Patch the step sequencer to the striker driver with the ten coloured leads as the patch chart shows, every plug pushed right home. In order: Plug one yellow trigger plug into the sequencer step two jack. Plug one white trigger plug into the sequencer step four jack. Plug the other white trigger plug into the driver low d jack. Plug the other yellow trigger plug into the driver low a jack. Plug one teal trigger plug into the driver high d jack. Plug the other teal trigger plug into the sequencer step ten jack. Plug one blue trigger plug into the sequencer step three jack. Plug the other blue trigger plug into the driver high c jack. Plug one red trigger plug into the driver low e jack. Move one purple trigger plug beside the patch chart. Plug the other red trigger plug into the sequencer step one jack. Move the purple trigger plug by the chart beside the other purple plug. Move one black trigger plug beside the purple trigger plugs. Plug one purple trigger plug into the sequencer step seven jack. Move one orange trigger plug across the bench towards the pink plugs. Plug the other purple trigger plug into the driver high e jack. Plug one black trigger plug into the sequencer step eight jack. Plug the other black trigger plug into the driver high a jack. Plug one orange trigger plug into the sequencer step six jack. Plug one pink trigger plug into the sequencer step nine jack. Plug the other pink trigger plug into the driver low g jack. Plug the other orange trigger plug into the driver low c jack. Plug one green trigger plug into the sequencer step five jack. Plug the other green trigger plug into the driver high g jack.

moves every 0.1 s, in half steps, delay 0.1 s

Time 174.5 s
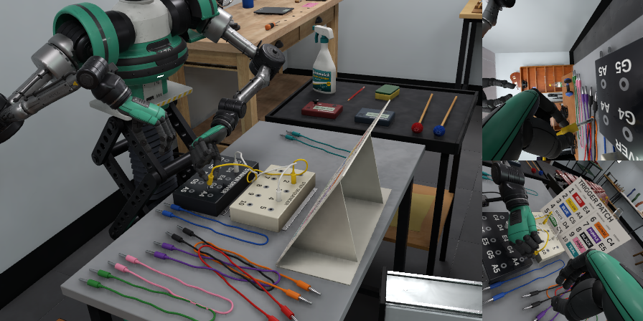C528 R441627524500600500600500505018t515530624i521563625m504563625r488564622l473566609e343611543 L469660544519561423592516535002t517465624i517442626m507455562r490457556l478458551e513623665

L498502504493498490500
L497506509488498482500
L496512512485496479500
L497514509485496481500
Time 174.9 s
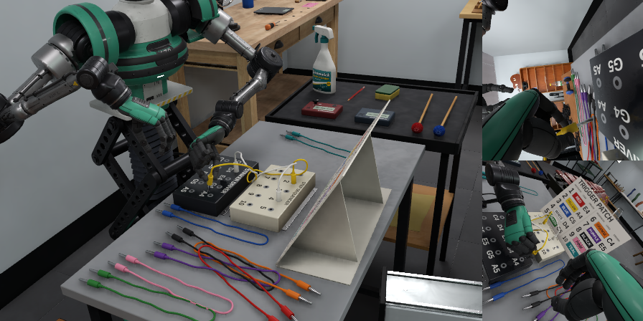C528 R441627524500600500600500505018t515530624i521563625m504563625r488564622l473566609e343611543 L469661545524555420593510535002t517465624i517442626m507455562r490457556l478458551e511626667

L496518505489498488500
L498518501497500495500
L500516500
L500510500
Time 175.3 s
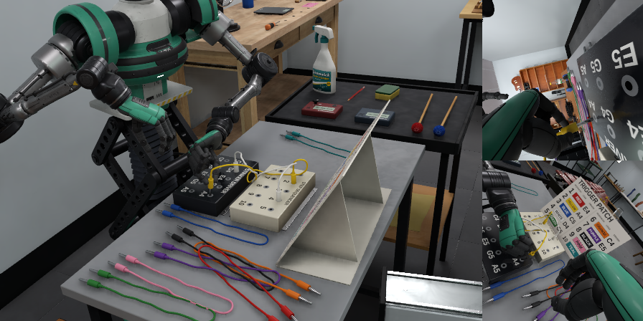C528 R441627524500600500600500505018t515530624i521563625m504563625r488564622l473566609e343611543 L469664546529548417593506536002t517465624i517442626m507455562r490457556l478458551e507632671

L501508502
L501506502
hold
hold
L500502500509500499500
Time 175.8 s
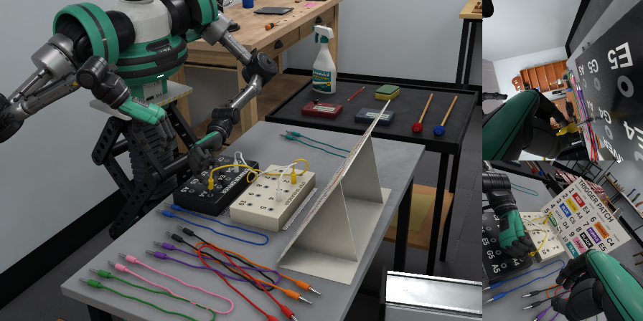C528 R441627524500600500600500505018t515530624i521563625m504563625r488564622l473566609e343611543 L469664546529548417593506536002t516465624i516442626m507455562r490457556l478458551e507632671

L500498500518500498500
L499498503519502499500
L500500507514502500500
L502504506
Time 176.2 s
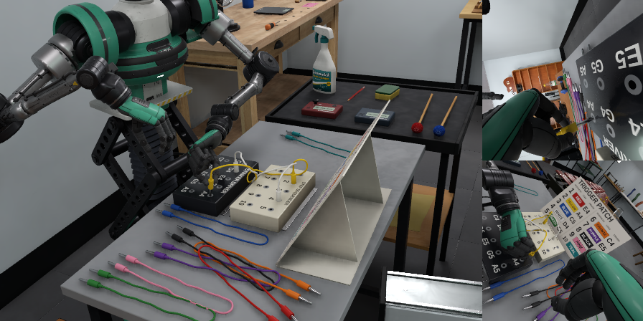C528 R441627524500600500600500505018t515530624i521563625m504563625r488564622l473566609e343611543 L469664546529554421593502536002t517465624i516442626m507455562r490457556l478458551e509629668

L499510503504500499500
L499512503t501485495
L499514503
L501514502
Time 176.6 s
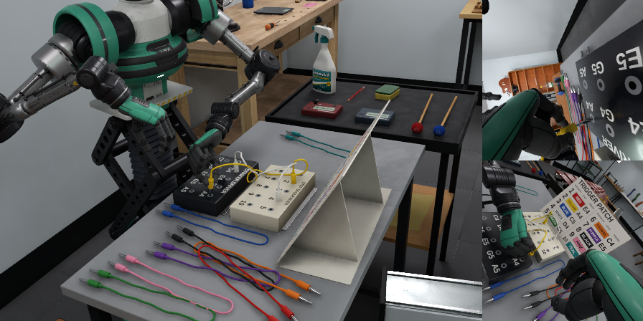C528 R441627524500600500600500505018t515530624i521563625m504563625r488564622l473566609e343611543 L469664546529556423594501535002t516465624i516442626m507455562r490457556l478458551e509629667

hold
hold
hold
L500504500
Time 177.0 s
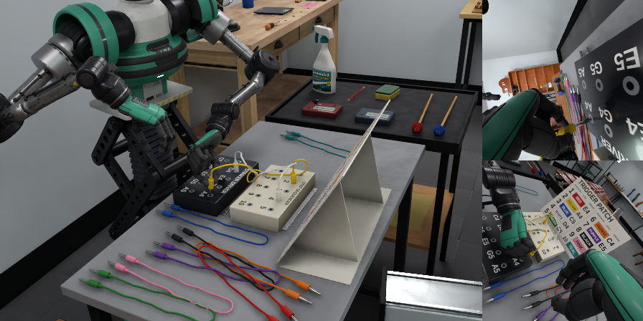C528 R441627524500600500600500505018t515530624i521563625m504563625r488564622l473566609e343611543 L469665546529556423594501535002t514465624i516442626m507455562r490457556l478458551e509629667

L499502498503498501500
L499504496t505486496
L499510496
L501514497
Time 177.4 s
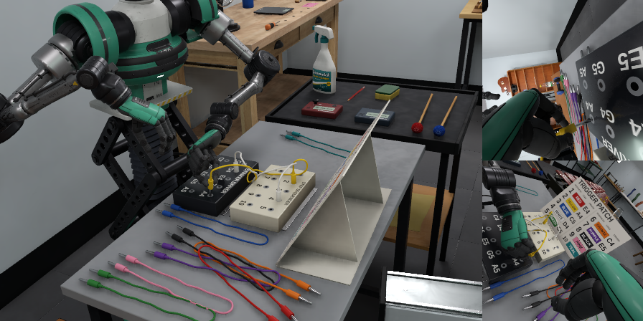C528 R441627524500600500600500505018t515530624i521563625m504563625r488564622l473566609e343611543 L469665546529557423593501536002t515465624i516442626m507455562r490457556l478458551e509629667

L500516500
L499516503
L499514503
Lt500490496i501508497
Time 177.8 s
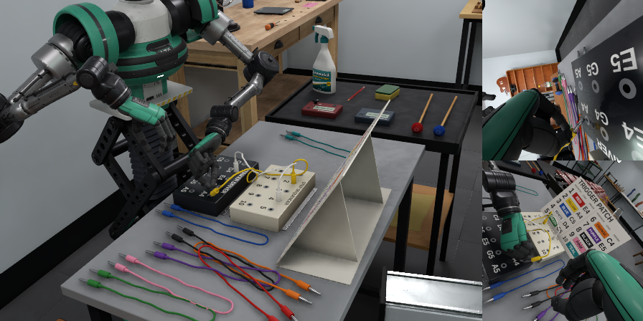C528 R441627524500600500600500505018t515530624i521563625m504563625r488564622l473566609e343611543 L468667546529558424593500536000t517460623i518449623m507455562r490457556l478458551e508629666

hold
Lt498500501i499498502m499502512r500503510l501503509
Li499499502
Lt499499501i499501501
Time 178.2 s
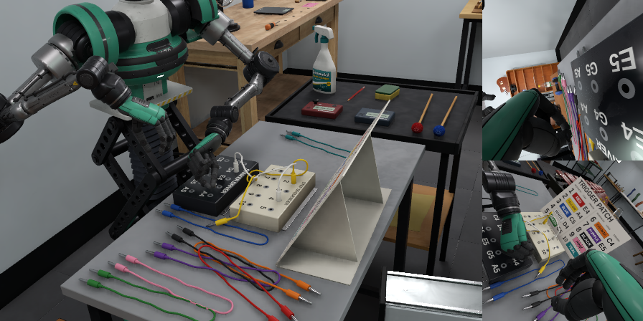C528 R441627524500600500600500505018t515530624i521563625m504563625r488564622l473566609e343611543 L468667545529557424593500536000t515460624i517447625m506457568r490459560l479460555e508629666

Ri500501500 Lt500496500i500503500r500500503l500500502
Rt500494501i499509502m500495496r500498499 Lt501495499i501506498
Rt500480502i498523503m501483482r501486489l502492497 Lt501489496i502512495m501500497r500500497l500500498
Rt500466500i495534500m502481466r502475469l506479484 Lt502485494i503516493l501500497
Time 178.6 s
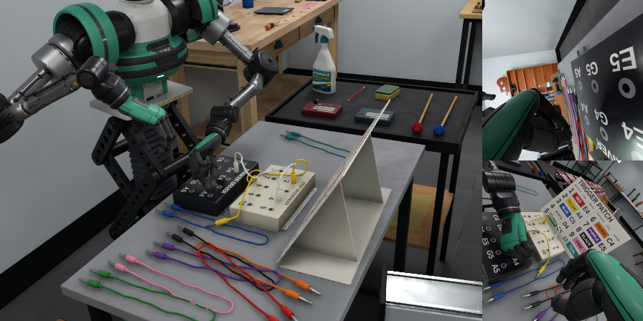C528 R441627524500600500600500505022t515527625i521569626m504560622r488563621l473566609e343611543 L468667545529557424593501536000t515459625i517448626m506457574r490460566l479461560e508629666

Rt500464498i495532497m502487457r502478457l507473466 Li503515494m500500497
Ri496520496r501492458l504481459 Lm500500497r500500497l501499497
Rm500500485r500500475l500495469 Lm500500497r500500497
Rm500500495r500501492l500501486 Lt501487495i499513495m500500497l500500498
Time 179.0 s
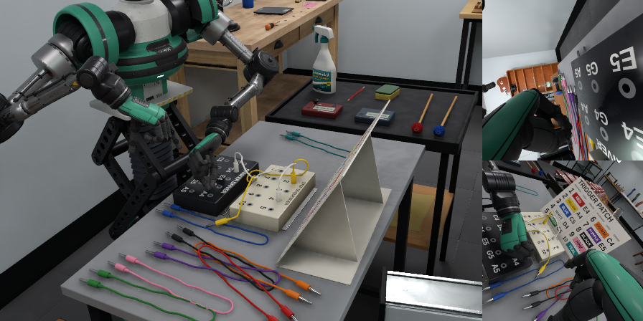C528 R441627524500600500600500505070t515489623i515604624m506543577r490540569l479538566e343611543 L468667545529557424593501536000t516458624i522450625m506457569r490460561l479460556e508629666

Rr500500498l501500496 Li498512495m500500497r500500497l500500498
Rr500500498l501500498 Lt500490495i497510495m500500497l500500498
Rr500500498 Lt500501500i495497501m500500497r500499497l500499498
Rr500501499l500501497 Lt501500500m500499500r500499500l500499500
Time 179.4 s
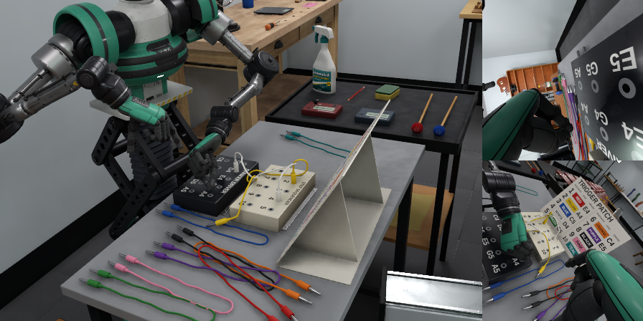C528 R441627524500600500600500505071t515488623i515605624m506543575r490539567l479539562e343611543 L468667545529557424593501536000t513457623i521452625m506456566r490460559l479460553e508629666

Rr500501499l500500498 Lt502497499i498501499m500500502r500499502l500499501
Rt500508502i500493502 Ll500500502
R503504493494492499500t500514502i500487502 Lt502496499
R507510485487484499500t500516501i500484501 Lt502498499i500499500m500500502r500500501
